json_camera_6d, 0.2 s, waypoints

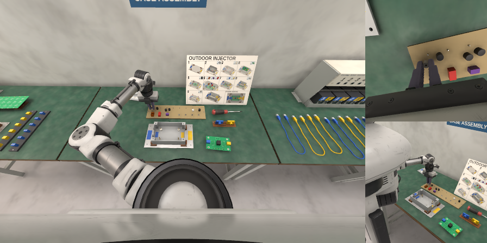R -200 -92 792, 0 57 82, 100 1 -1, 12. Base. Head 0 55. Camera 629, 0 -57 -82
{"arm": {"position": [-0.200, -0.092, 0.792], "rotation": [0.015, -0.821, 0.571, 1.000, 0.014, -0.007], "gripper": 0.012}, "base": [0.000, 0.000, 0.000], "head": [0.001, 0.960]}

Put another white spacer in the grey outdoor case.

{"arm": {"position": [-0.193, -0.087, 0.766], "rotation": [0.015, -0.820, 0.572, 1.000, 0.012, -0.008], "gripper": 0.008}, "base": [0.000, 0.000, 0.000], "head": [-0.001, 0.959]}
